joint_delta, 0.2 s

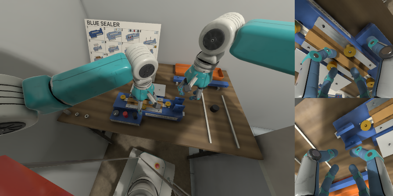R joints 50 13 -65 73 50 -85 39, 432 -51 144, 1 -2 -100, 90 43 0, 34, tips 0 -24 123, 24 0 123, 0 23 123, -23 0 123. L joints 17 10 -41 92 13 -94 52, 365 121 91, 10 3 -99, -99 -11 -10, 74, tips 0 61 123, 27 0 123, 0 -27 123, -28 0 124. Torso joints 653. Base. Head 20 55. Camera 144 25 456, 54 20 -82, 34 -94 0

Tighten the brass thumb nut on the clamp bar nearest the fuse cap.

R500500500500500500500499t500501500i500500500m500499500r500500500 L505501497494512495482490t500488500i499500499m500501500r501500499 B500500500
